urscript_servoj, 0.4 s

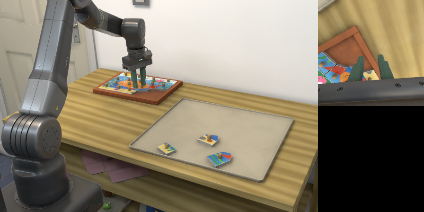R joints -12 46 68 0 66 122, 649 57 87, 1 0 -100, -94 34 -1, 28. Torso joints 408. Base. Camera -525 -791 683, 76 49 -44, 52 -85 -5
servoj([-0.2091, 0.8055, 1.1827, -0.0067, 1.1451, 2.1320])
rq_move(189)
set_torso([0.408])
set_base([0.000, 0.000, 0.0000])

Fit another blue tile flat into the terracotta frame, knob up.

servoj([-0.0580, 0.7077, 1.3652, -0.0063, 1.0603, 1.9893])
set_base([0.000, 0.000, -0.0001])
